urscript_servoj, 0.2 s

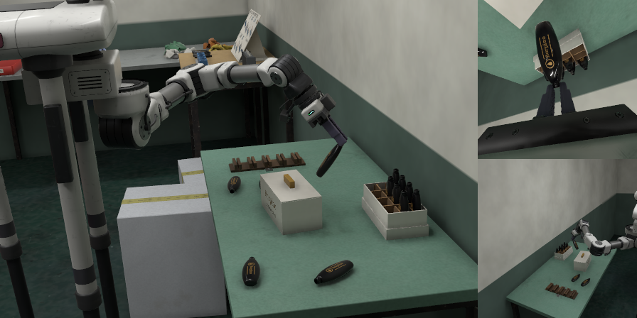R joints -64 94 77 121 103 69 141, 771 -26 228, 58 -23 -79, 37 93 0, 12. Torso joints 643. Base. Camera 364 -1486 708, 9 94 -33, 99 -12 -6
servoj([-1.1191, 1.6442, 1.3361, 2.1118, 1.7932, 1.2005, 2.4589])
rq_move(228)
set_torso([0.643])
set_base([0.000, 0.000, 0.0000])

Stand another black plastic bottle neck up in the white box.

servoj([-1.1154, 1.6450, 1.3363, 2.1052, 1.7929, 1.1998, 2.4619])
rq_move(255)
